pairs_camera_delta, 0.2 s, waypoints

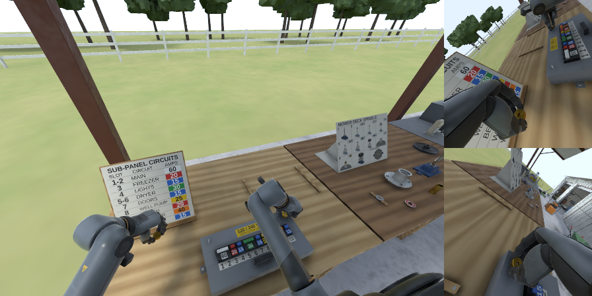R 265 276 678, 0 79 62, 98 -12 16, 17, tips 17 28 123, 25 61 125, 6 62 124, -14 42 56. L -231 308 568, 0 79 62, -54 52 -67, 17, tips 17 -29 123, 25 -63 125, 6 -62 124, -13 -42 57. Base. Camera 707, 0 -79 -61

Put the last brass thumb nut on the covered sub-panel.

R: position x=+0 y=+1 z=+0 rotation rx=-0.1 ry=-0.1 rz=+0.0 grip=-15 thumb thumb_x=+3 thumb_y=+20 thumb_z=-6 index index_x=-1 index_y=-11 index_z=-3 middle middle_x=+0 middle_y=-8 middle_z=-3 ring ring_x=+0 ring_y=-1 ring_z=+1 | L: position x=+19 y=+1 z=-1 rotation rx=+0.0 ry=-7.1 rz=-5.5 grip=-15 thumb thumb_x=+2 thumb_y=-19 thumb_z=-5 index index_x=-1 index_y=+10 index_z=-3 middle middle_x=+0 middle_y=+9 middle_z=-4 ring ring_x=+0 ring_y=+1 ring_z=+0
